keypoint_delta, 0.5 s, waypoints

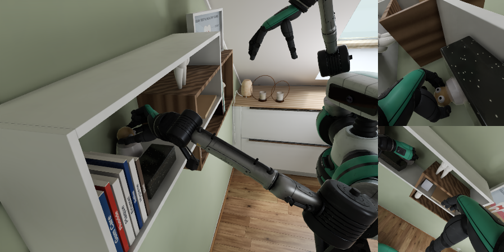R 235 173 747, 0 100 0, -95 0 32, 96, tips 15 -12 123, 21 106 124, 4 106 125, -13 107 122, -28 104 102. L -195 309 577, -94 30 13, -14 0 -99, 43, tips 15 -17 124, 24 -75 125, 6 -75 125, -10 -40 65, -21 -39 58. Camera 391, -4 46 89, 100 9 0

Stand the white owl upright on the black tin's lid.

R500500500 L506470493502500516497500485t501485497i499508499m500508499r500500494l501499495
